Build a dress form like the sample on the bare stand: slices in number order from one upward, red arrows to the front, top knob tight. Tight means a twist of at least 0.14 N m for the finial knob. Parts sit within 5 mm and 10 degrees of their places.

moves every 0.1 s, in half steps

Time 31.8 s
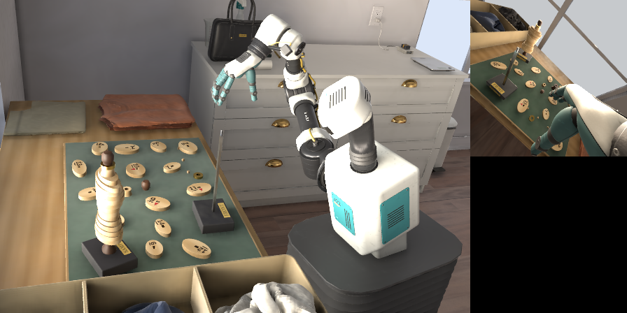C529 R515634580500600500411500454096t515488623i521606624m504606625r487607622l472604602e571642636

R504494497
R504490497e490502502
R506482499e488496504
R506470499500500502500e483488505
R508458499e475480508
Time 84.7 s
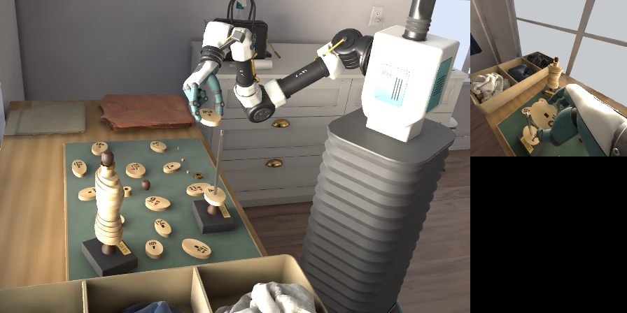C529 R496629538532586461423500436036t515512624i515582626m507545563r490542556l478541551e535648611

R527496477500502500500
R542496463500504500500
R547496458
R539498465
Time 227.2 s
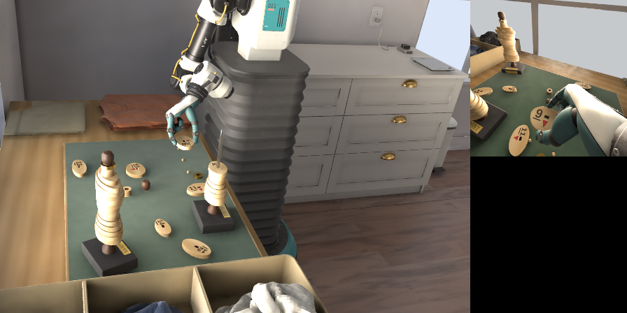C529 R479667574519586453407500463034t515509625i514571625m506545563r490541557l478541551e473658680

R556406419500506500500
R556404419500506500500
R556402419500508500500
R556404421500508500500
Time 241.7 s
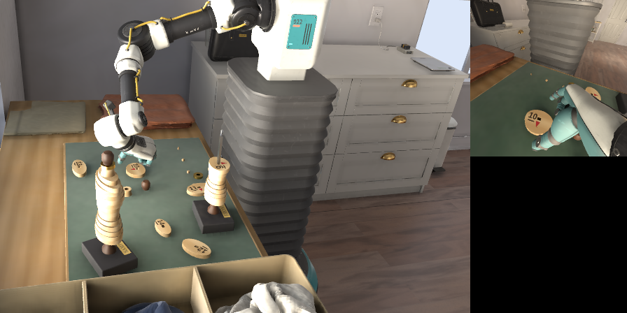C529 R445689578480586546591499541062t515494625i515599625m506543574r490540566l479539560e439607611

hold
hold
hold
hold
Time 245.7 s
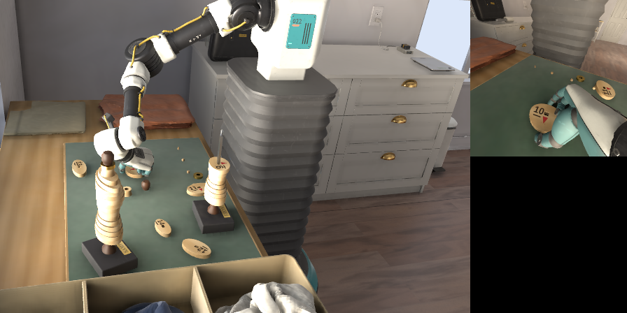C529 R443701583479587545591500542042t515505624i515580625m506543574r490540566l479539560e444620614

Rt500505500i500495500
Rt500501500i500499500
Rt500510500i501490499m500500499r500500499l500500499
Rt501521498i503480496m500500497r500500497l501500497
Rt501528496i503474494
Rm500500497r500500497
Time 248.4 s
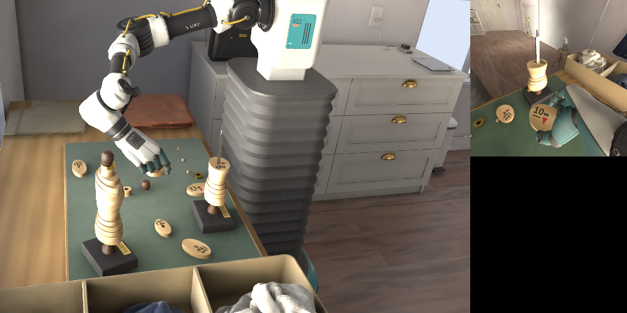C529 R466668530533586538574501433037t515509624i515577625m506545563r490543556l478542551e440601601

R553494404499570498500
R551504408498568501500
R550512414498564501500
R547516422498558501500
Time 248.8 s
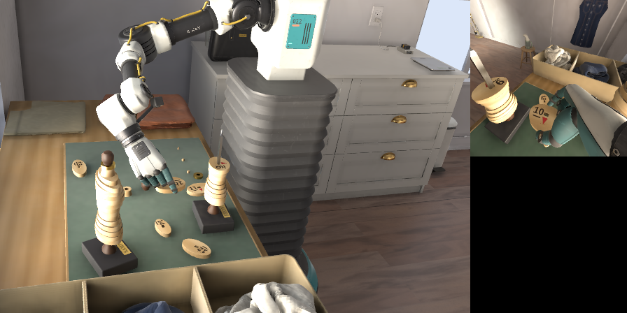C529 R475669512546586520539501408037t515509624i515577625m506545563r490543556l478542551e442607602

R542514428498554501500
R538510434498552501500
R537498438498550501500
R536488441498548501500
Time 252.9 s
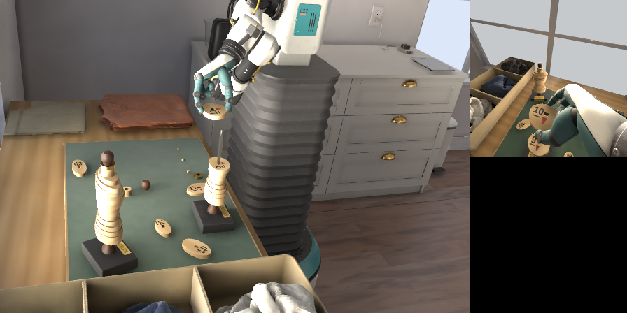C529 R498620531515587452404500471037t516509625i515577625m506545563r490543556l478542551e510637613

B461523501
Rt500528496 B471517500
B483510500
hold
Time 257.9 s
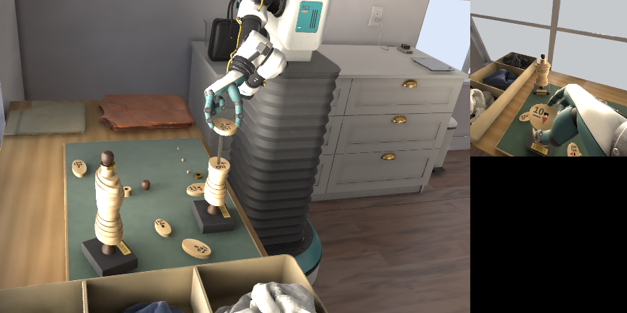C529 R505630529515587452404500471037t516509624i515577625m506545563r490543556l478542551e521636625

R501502502
R501502502
R503502503
R503502503
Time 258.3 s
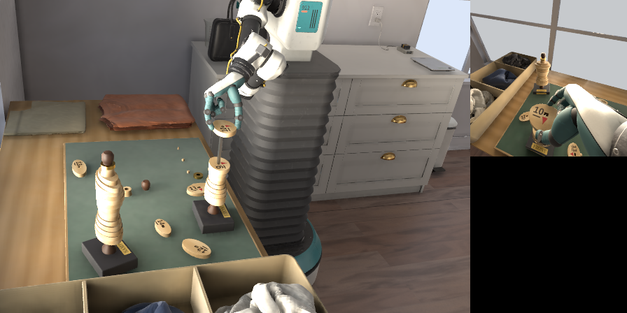C529 R505632529515587452404500471037t516509625i515577625m506545563r490543556l478542551e521636625

R503504503
R503508503
R503506503
hold
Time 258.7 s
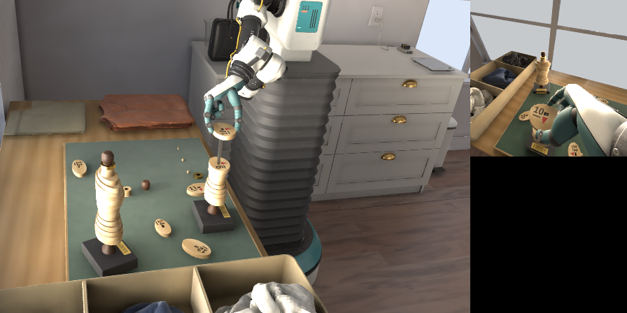C529 R505634529515587452404500471036t516509625i515577625m506545563r490543556l478542551e521637626

hold
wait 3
R501498504
R501502504
R501506504
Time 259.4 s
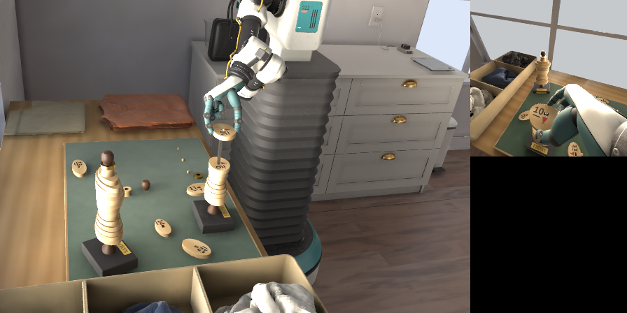C529 R505634529515587452404500471036t516510625i515577625m506545563r490543556l478542551e521638627

R503510503t501527496
R503520503
R503530503
R503546503
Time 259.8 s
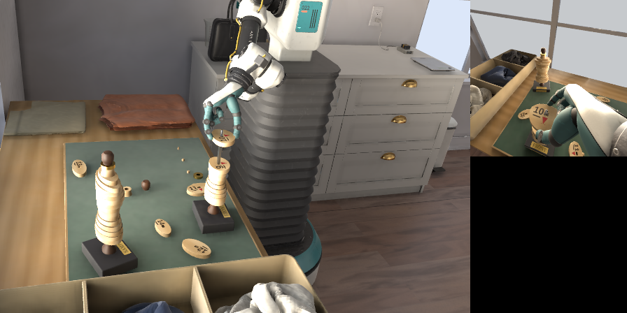C529 R505639529515587452404500471036t515510625i515577625m506545563r490543556l478542551e520639628

R503558503
R503566503
R503560503
R503546503
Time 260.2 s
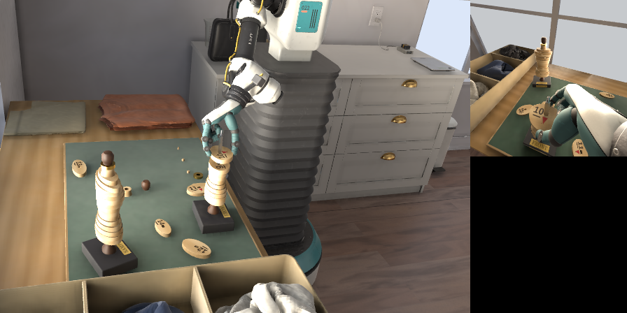C529 R505652529515587452404500470036t515510625i515577625m506545563r490543556l478542551e520643633

R503530503
R503514503
R503506503
hold
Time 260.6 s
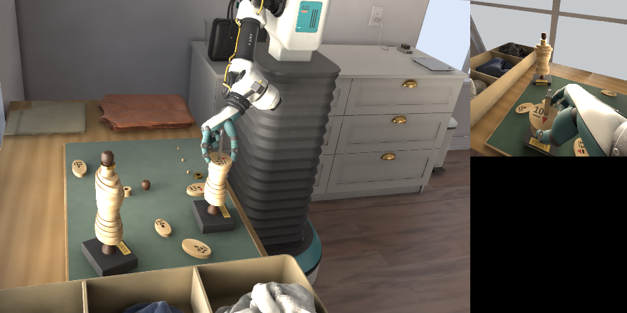C529 R505655529515587452404500471036t515510625i515577625m506545563r490543556l478542551e520645635

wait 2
Rt500514499i501486498
Rt500499500i500499500
Rt500498500i500502500
Rt500496500i500504500
Rt500490500i500512500m500499503r500499502l500499501
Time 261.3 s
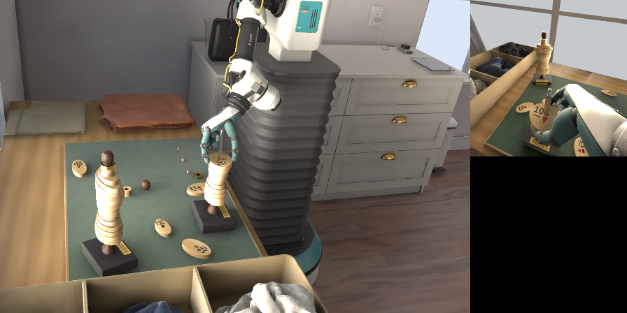C529 R505656529515587452404500470040t515507625i515581625m506545563r490543556l478542551e520645635

R498494507500502500500t500485500i500520500m500499506r500496504l501497503
R491484530500510500500t500489500m500500507r500499505l500498505
R483480558501522502500i500508499m500500506r500499503
R483504579501538502500t500501500m500500506r500501505l500500502
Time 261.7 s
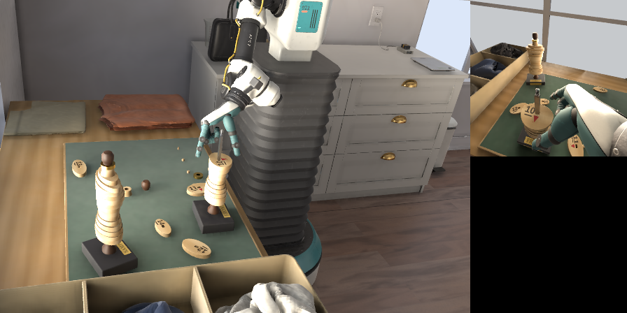C529 R503654536510587451402500480063t515494625i515599625m506544571r490541561l478539556e519646637

R485542585503550500500t500501500i500499500l501500502
R489576584503556500500
R491590577501560502500r500500502l500500502
R493594576500558500500l500500502
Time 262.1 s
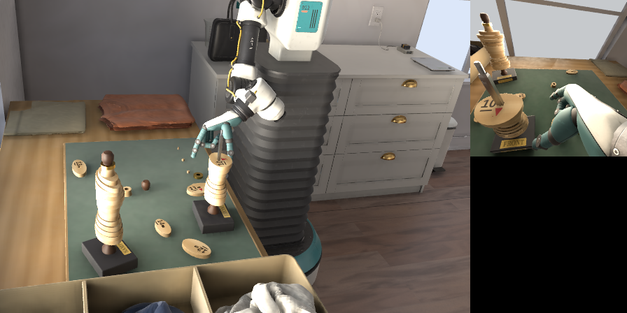C529 R500669552491587452402500517061t515495625i515599625m506544574r490541565l479539558e523652645

R489592577500558500500
R483588574498556501500r500499501l500500502
R483584564498554501500
R489572546498538501500
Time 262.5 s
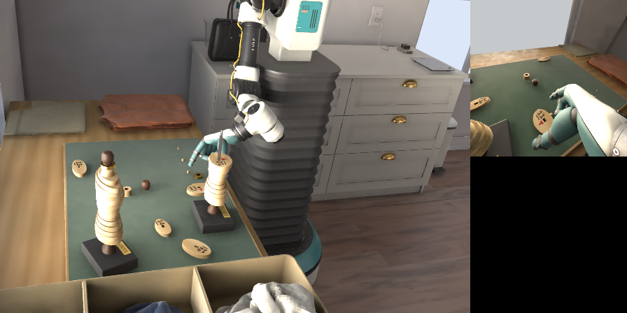C529 R497686565474587457414500552061t515495625i515599625m506544574r490540566l478539560e527655651

R493556529500522500500
R497530515
R499510506500504500500
hold
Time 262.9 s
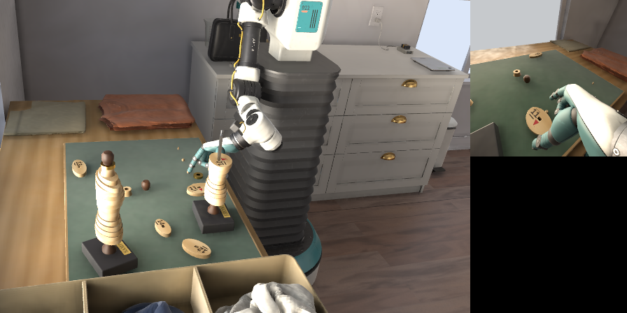C529 R496692568471587459418500557061t515495625i515599625m506544574r490540566l478539560e527656652

hold
hold
R496506493t500504500i500495500
R490516485
R487526482i500496500
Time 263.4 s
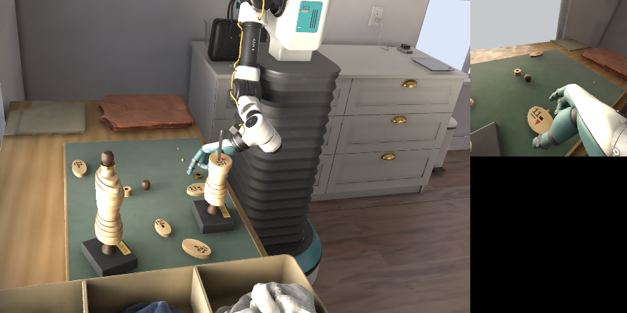C529 R495694566471587459418500557056t515498625i515595626m506544574r490540566l478539560e527655651

R491528486t500503500i500496500
R496526493t500503500i500496500
R500520497t500503500i500496500
R501512502t500503500i500496500
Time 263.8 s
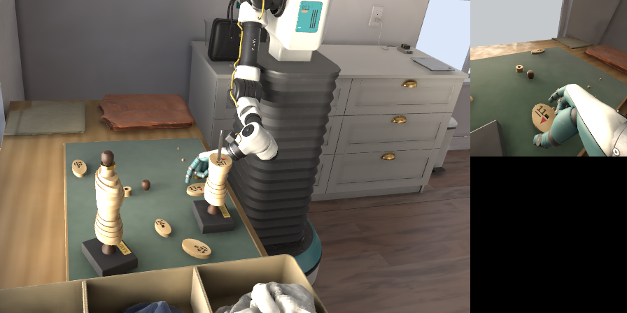C529 R493699564471587459418500557051t515501625i515591626m506544574r490540566l478539560e527654648

R501506502t500503500i500496500
Ri500496500
Rt500503500i500496500
Ri500496500
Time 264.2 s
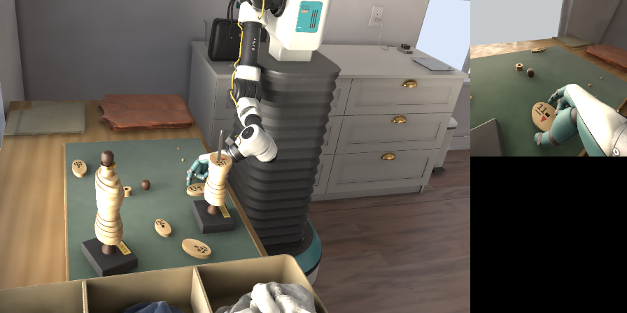C529 R493701564471587459418500557045t515504625i515586626m506544574r490540566l478539560e528654648

Rt500503500i500496500
Ri500496500
Rt500503500i500495500
Ri500495500
Rt500503500i500495500
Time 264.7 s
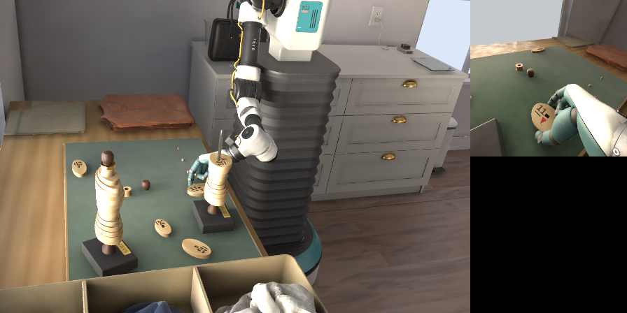C529 R493701564471587459418500557039t515508625i515579626m506544574r490540566l478539560e527654648

Rt500499500i500499500
Rt500508500i501491499m500500499r500500499l501500499
Rt501518498i502482496m500500497r500500497l501500497
Rt502527496i503475494
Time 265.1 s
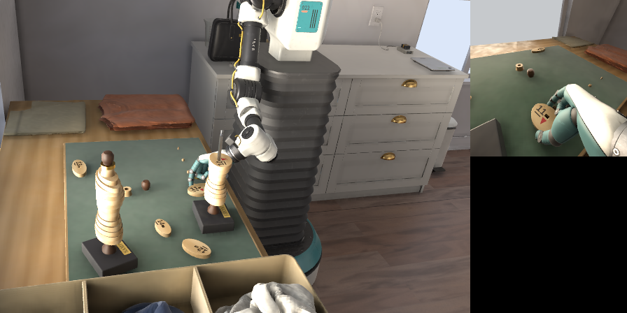C529 R493701564471587459418500557036t515509625i515576625m506544572r490540564l479539558e527654648

Rm500500497r500500497
Rt502528495i503474493m500500497r500500497l501500497
Rm500500497
Rm500500497r500500497
Rm500500497r500500497l500500498
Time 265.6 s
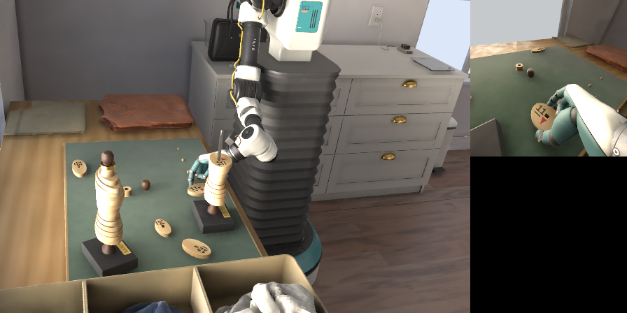C529 R493701564471587459418500557035t515510624i516576625m506544568r491540561l480539555e527654648

R501488502500498500500
R501472502500496500500m500500497r499501497l500500498
R502448499500486500500
R503426495500470500500
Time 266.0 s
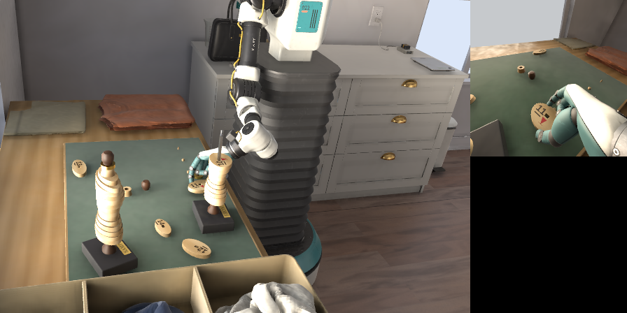C529 R494697563473587458416500554035t515510624i516576625m506544565r490541557l479539552e526655650

R507406486500454500500m500501498r500501499l500501499
R509390477498444501500
R507382471498438501500
R500380474500438500500r500502499l500501499
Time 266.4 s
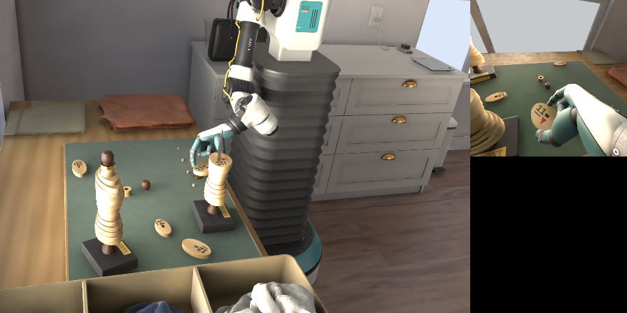C529 R495677559489587451402500522035t515510624i516576625m506545563r490541557l479540552e520656654

R491376479500436500500
R484374484500436500500
R486376477498436501500
R495380463500436500500
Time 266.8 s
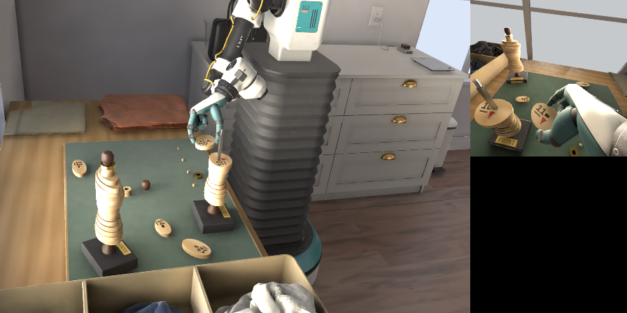C529 R494656555508587451401500484035t515510624i516576625m506545563r490543556l478541551e500650654

R504388445500438500500
R509394433500440500500
R512410433499450498500
R511432444499466498500
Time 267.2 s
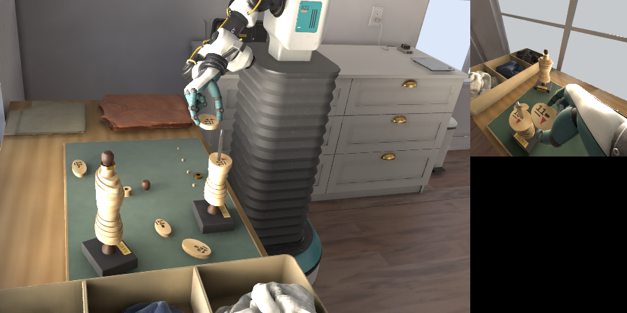C529 R495635545527587458416500445035t515510624i516576625m506545563r490543556l478541551e486636644

R508456462499482498500
R506478482t503527496i502474494l500501500
hold
hold
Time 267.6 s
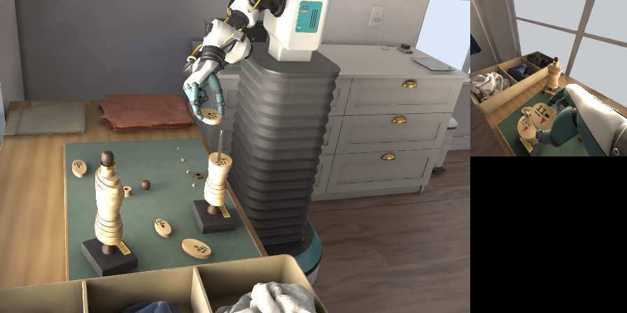C529 R496628538532587462423500436035t516510624i515576625m506545563r490543556l478542551e487633638

hold
hold
hold
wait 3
R516498484
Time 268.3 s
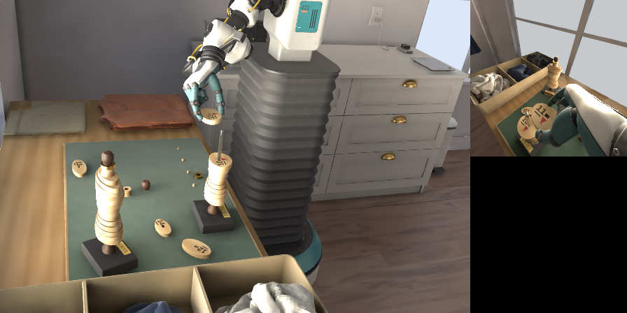C529 R496628538532586461423500436035t516510624i515576625m506545563r490543556l478542551e487633639

R533498468
R547496456
R547496456
R534500469
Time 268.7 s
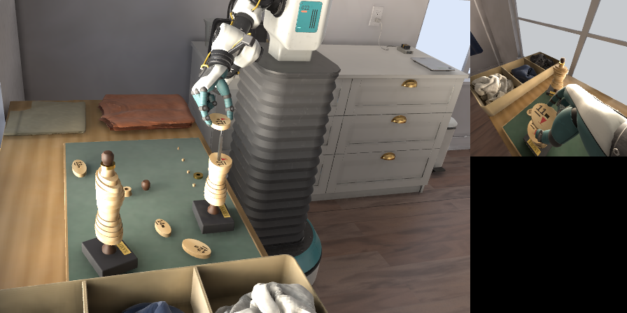C529 R501629531532586461423500436035t516510624i515576625m506545563r490543556l478542551e502635630

R518502485
hold
R500500503
hold
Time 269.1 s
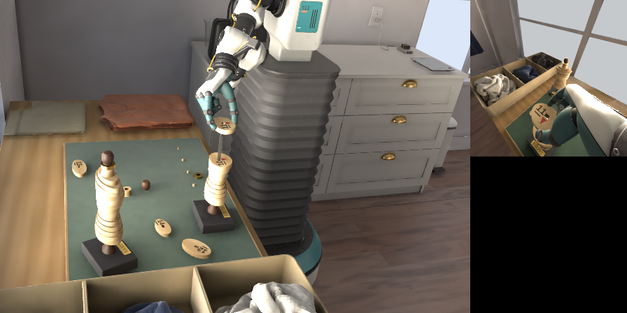C529 R504629528532587461423500436035t516510624i515576625m506545563r490543556l478542551e505635629

hold
hold
hold
R503498503t501527495
R504500505
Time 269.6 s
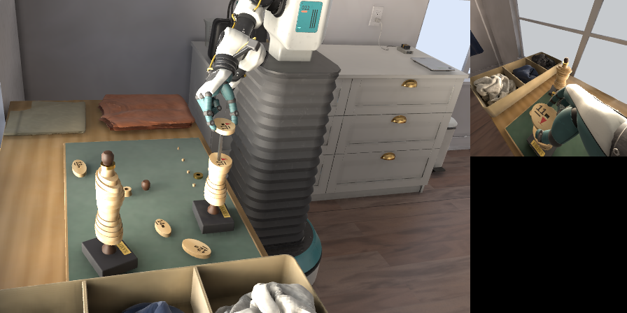C529 R504630528532586461423500436035t516510624i515576625m506545563r490543556l478542551e506635629

hold
R503500503
R501500502
R501504502
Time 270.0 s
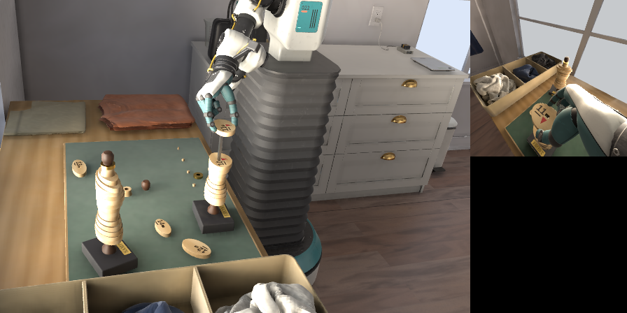C529 R504631528532586461423500436035t516511624i515576625m506545563r490543556l478542551e506636629

R503504503
R503506503
R503506503
R503506503
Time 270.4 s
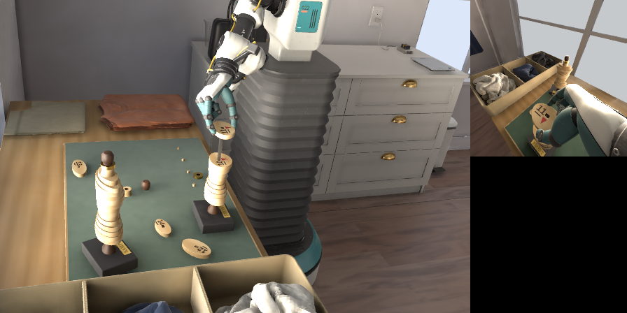C529 R504633528532586461423500436035t515511624i515577625m506545563r490543556l478542551e506637630

hold
hold
hold
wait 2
R501500504500504500500
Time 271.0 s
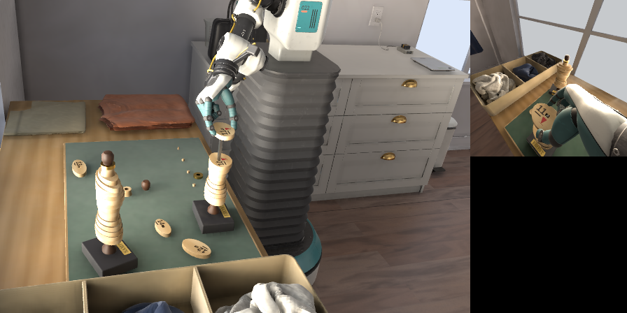C529 R504633528532586461423500436035t515511624i515577626m506545563r490543556l478542551e506637630

R501502504500506500500
R501508504500506500500
R501510502
R501518502
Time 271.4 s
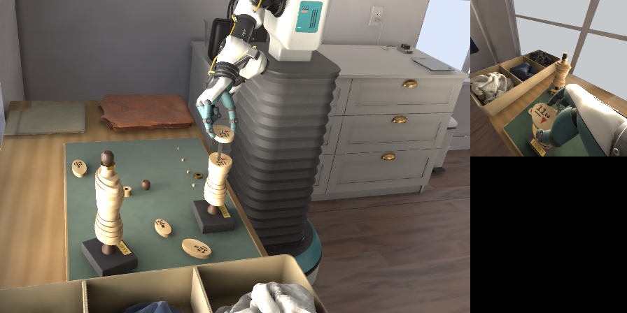C529 R504636528531586460421500439035t515511624i515577626m506545563r490543556l478542551e507638631

R501524502
R503538503
R503548503
R503554503
